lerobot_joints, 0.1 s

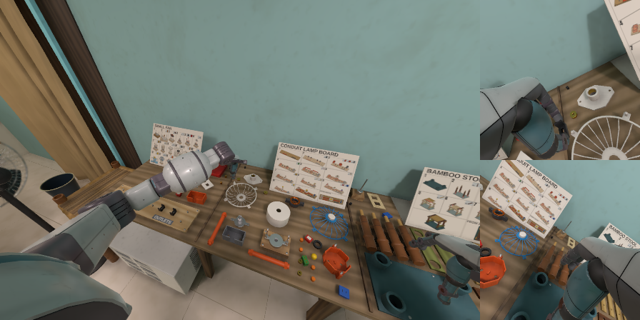R joints 78 93 -87 131 47 -49 55, 490 -430 1020, 0 -1 -100, 100 0 0, 119, tips 21 -14 152, 30 130 154, 6 130 154. L joints 52 43 -46 93 30 -71 48, 777 298 927, 0 1 -100, -98 -18 -1, 11, tips 21 -36 152, 23 -81 154, 9 -55 79. Torso joints 556. Base. Camera 128 29 1551, 76 27 -60, 34 -94 0
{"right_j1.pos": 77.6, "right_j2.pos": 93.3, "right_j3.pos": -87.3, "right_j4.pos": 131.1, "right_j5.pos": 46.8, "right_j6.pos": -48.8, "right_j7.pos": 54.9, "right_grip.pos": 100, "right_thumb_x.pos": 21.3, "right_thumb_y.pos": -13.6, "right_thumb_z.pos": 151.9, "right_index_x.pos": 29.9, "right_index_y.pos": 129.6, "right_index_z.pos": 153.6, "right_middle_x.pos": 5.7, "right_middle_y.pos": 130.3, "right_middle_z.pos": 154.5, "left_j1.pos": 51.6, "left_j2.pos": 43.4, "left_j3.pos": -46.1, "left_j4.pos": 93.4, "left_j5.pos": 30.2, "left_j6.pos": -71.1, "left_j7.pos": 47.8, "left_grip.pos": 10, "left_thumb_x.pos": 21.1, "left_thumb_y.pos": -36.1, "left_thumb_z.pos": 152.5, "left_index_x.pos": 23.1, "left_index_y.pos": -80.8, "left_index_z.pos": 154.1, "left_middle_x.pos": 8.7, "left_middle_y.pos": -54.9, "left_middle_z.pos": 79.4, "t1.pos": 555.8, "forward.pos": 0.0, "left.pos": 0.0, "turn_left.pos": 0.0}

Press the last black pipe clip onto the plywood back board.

{"right_j1.pos": 77.6, "right_j2.pos": 93.3, "right_j3.pos": -87.3, "right_j4.pos": 131.3, "right_j5.pos": 46.6, "right_j6.pos": -49.0, "right_j7.pos": 55.0, "right_grip.pos": 100, "right_thumb_x.pos": 21.2, "right_thumb_y.pos": -13.5, "right_thumb_z.pos": 151.9, "right_index_x.pos": 30.0, "right_index_y.pos": 129.5, "right_index_z.pos": 153.6, "right_middle_x.pos": 5.7, "right_middle_y.pos": 130.2, "right_middle_z.pos": 154.5, "left_j1.pos": 50.4, "left_j2.pos": 45.6, "left_j3.pos": -45.2, "left_j4.pos": 94.6, "left_j5.pos": 31.4, "left_j6.pos": -70.1, "left_j7.pos": 47.2, "left_grip.pos": 0, "left_thumb_x.pos": 22.2, "left_thumb_y.pos": -49.2, "left_thumb_z.pos": 148.9, "left_index_x.pos": 24.9, "left_index_y.pos": -68.4, "left_index_z.pos": 150.6, "left_middle_x.pos": 8.7, "left_middle_y.pos": -55.0, "left_middle_z.pos": 79.3, "t1.pos": 555.9, "forward.pos": 0.0, "left.pos": -0.1, "turn_left.pos": 0.0}
